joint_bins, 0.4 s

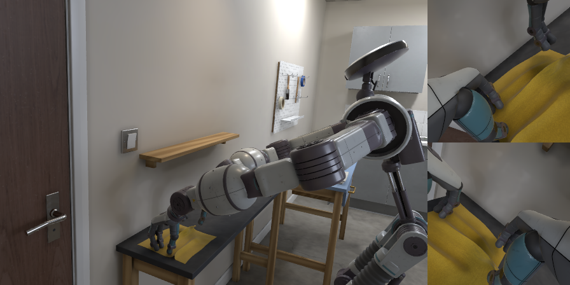R joints 85 -14 -87 69 23 -79 77, 677 418 862, 7 1 -100, 98 17 7, 50, tips 21 23 153, 29 94 155, 6 93 154. L joints 85 78 -89 86 90 -27 -5, 681 610 821, 0 -1 -100, -98 18 0, 29, tips 21 -33 154, 30 -83 155, 6 -83 155. Torso joints 489. Base. Camera 51 1520 1437, 44 -88 -19, -89 -46 6

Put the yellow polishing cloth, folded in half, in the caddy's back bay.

127 126 126 120 135 132 125 96 128 130 128 128 126 128 128 127 128 129 128 128 128 128 128 128 66 128 128 128 128 128 128 128 128 128 127 128 128 128
